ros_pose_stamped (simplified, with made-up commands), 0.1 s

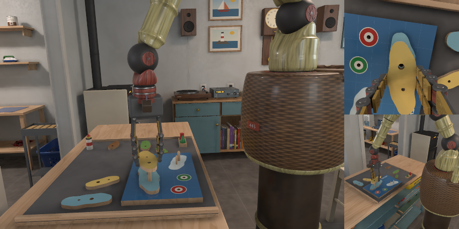R 605 26 101, -1 -3 -100, 98 -18 0, 51. Base. Camera 789 678 368, -37 -91 -21, -92 38 -3
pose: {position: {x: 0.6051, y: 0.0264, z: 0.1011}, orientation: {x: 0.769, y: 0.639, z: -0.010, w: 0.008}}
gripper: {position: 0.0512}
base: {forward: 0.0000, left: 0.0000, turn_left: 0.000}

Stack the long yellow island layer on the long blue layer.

pose: {position: {x: 0.6049, y: 0.0266, z: 0.0964}, orientation: {x: 0.769, y: 0.639, z: -0.010, w: 0.008}}
gripper: {position: 0.0404}
